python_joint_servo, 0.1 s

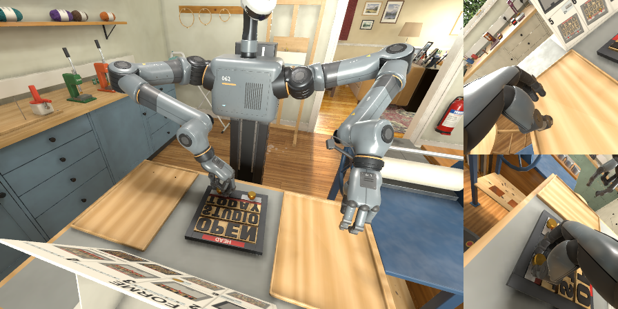R joints 81 55 -89 122 89 -43 -9, 440 16 46, -1 -12 -99, -1 99 -12, 20, tips 16 28 123, 25 64 125, 6 65 124, -13 42 57. L joints 43 113 -64 129 63 -34 52, 513 388 114, 0 0 -100, -100 1 0, 39, tips 16 -18 124, 26 -74 125, 6 -75 125, -13 -40 66. Torso joints 659. Base. Camera 945 200 538, -80 -23 -55, -29 96 2
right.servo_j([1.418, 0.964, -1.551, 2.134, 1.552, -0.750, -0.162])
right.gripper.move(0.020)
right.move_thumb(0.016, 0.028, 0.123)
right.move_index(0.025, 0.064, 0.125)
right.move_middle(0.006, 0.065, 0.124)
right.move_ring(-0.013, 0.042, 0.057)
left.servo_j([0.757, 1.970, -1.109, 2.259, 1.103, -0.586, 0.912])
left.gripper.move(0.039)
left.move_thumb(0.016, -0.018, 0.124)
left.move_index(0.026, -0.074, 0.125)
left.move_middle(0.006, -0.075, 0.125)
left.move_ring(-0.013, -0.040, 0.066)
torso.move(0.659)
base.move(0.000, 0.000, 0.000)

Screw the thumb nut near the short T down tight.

right.servo_j([1.339, 1.000, -1.564, 2.234, 1.114, -0.775, 0.464])
right.gripper.move(0.005)
right.move_thumb(0.017, 0.036, 0.121)
right.move_index(0.025, 0.058, 0.123)
right.move_middle(0.006, 0.063, 0.123)
left.servo_j([0.754, 1.966, -1.111, 2.258, 1.091, -0.586, 0.920])
left.move_thumb(0.017, -0.019, 0.124)
left.move_middle(0.006, -0.074, 0.125)
torso.move(0.660)
